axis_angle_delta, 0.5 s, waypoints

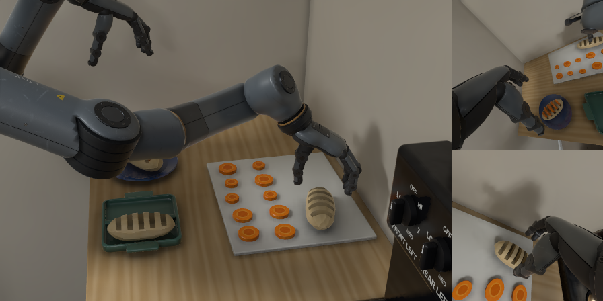R 740 -361 998, 0 0 -100, 78 -63 0, 76, tips 17 0 124, 28 93 125, 6 93 125, -17 93 121. L 505 6 1187, 0 0 -100, -100 0 0, 96, tips 17 13 122, 29 -106 123, 6 -107 125, -18 -107 121. Base. Camera 26 -1090 1637, 48 72 -50, 83 -56 0

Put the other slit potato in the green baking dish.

right position: 0.3 -0.3 -5.6; rotation: 0.09 -0.17 0.98 0.1; gripper: 7.6; thumb: 0.0 0.1 0.0; index: 0.0 0.0 0.0; middle: 0.0 0.0 0.0; ring: 0.0 0.1 0.0
left position: 0.0 0.0 0.0
base: 0.0 0.0 0.0
